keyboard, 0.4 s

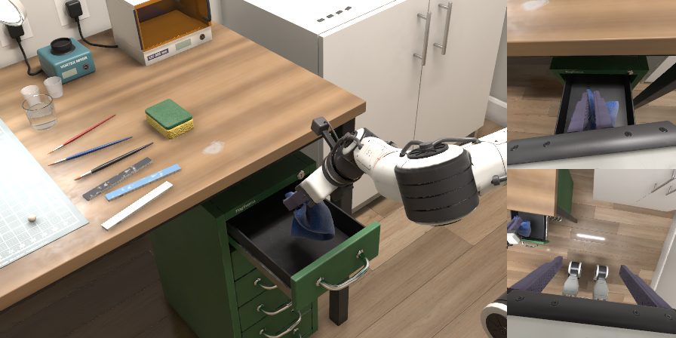R 405 460 1142, 0 100 0, 79 0 61, 128. L 23 830 933, -47 78 42, 67 0 75, 12. Camera 1478, -4 62 78, 100 7 0

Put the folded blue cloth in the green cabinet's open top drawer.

L> a4 f68 w5 x5
